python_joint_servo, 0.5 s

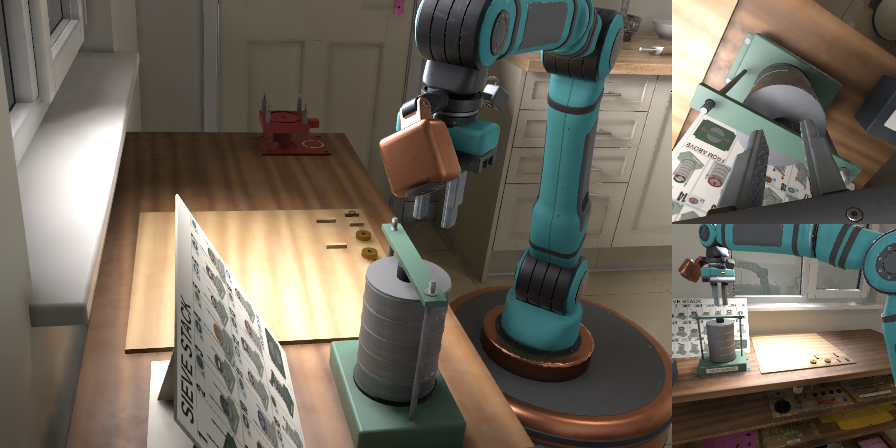R joints -35 15 70 0 95 2, 668 427 287, -1 0 -100, -54 84 0, 27. Camera 1098 1100 647, -37 -82 -44, -93 37 7
arm.servo_j([-0.612, 0.262, 1.222, 0.003, 1.660, 0.038])
arm.gripper.move(0.027)

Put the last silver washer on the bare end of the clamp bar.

arm.servo_j([-0.492, 0.051, 1.572, 0.006, 1.517, 0.102])
